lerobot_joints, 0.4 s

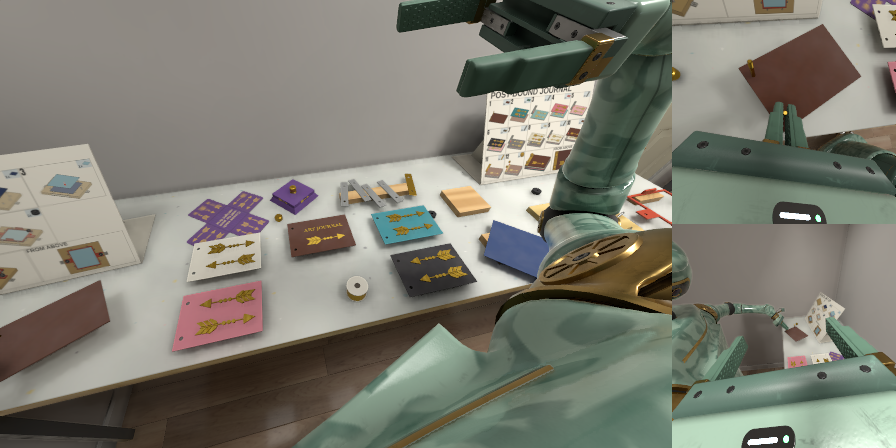R joints 25 58 46 138 -73 84 -33, 274 -245 496, 39 91 -10, 92 -38 13, 110. L joints 48 72 -54 95 -101 50 -41, 533 380 88, 51 -39 -77, -63 -78 -2, 5. Torso joints 352. Base. Head -34 47. Camera 127 -45 538, 56 -38 -73, -57 -83 0
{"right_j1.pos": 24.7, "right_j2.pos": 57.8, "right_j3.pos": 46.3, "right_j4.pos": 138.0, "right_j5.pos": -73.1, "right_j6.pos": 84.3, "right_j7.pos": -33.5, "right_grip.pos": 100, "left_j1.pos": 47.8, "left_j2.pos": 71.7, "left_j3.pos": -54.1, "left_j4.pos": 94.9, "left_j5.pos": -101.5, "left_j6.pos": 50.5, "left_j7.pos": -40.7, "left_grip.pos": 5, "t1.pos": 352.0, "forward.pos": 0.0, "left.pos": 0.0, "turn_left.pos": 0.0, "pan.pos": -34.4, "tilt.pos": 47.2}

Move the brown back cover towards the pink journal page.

{"right_j1.pos": 24.7, "right_j2.pos": 57.8, "right_j3.pos": 46.3, "right_j4.pos": 138.1, "right_j5.pos": -73.1, "right_j6.pos": 84.3, "right_j7.pos": -33.4, "right_grip.pos": 100, "left_j1.pos": 43.5, "left_j2.pos": 72.1, "left_j3.pos": -57.5, "left_j4.pos": 112.6, "left_j5.pos": -131.9, "left_j6.pos": 45.7, "left_j7.pos": 1.7, "left_grip.pos": 0, "t1.pos": 351.8, "forward.pos": 0.0, "left.pos": -0.1, "turn_left.pos": 0.0, "pan.pos": -34.4, "tilt.pos": 47.2}
